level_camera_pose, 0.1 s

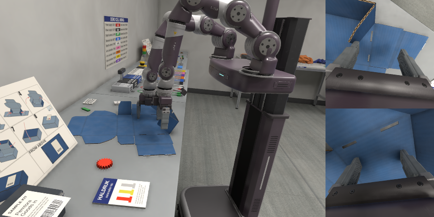R -48 463 1073, 0 100 0, 100 0 -3, 90. L 22 398 881, -2 100 0, 18 0 -98, 90. Base. Camera 478, 2 36 93, 100 -6 0
R488616518500600500600500497090 L506600470498600500518500402090 B500500500

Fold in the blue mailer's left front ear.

R488618518500600500600500496090 L499595466499600500518500402090
